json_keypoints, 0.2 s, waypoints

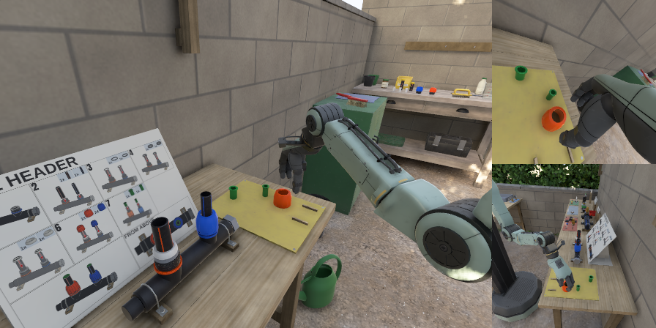R 674 -248 85, 0 1 -100, 81 -59 0, 74, tips 19 10 149, 31 103 150, 8 103 150, -13 48 80. Base. Camera 287 359 475, 63 -65 -43, -71 -70 2
{"arm": {"points": [673.8, -248.5, 205.4, 635.8, -220.4, 85.6, 711.8, -275.3, 85.3], "thumb": [19.3, 9.9, 148.9], "index": [30.9, 102.7, 150.2], "middle": [8.3, 102.9, 150.2], "ring": [-13.3, 48.1, 79.7]}, "base": [0.0, 0.0, 0.000]}

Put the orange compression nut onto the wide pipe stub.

{"arm": {"points": [683.2, -236.4, 169.2, 644.6, -209.0, 49.3, 720.8, -264.3, 49.1], "thumb": [19.5, 9.7, 148.8], "index": [30.9, 102.9, 150.2], "middle": [8.3, 103.1, 150.2], "ring": [-13.4, 48.0, 79.7]}, "base": [0.5, 0.0, 0.000]}
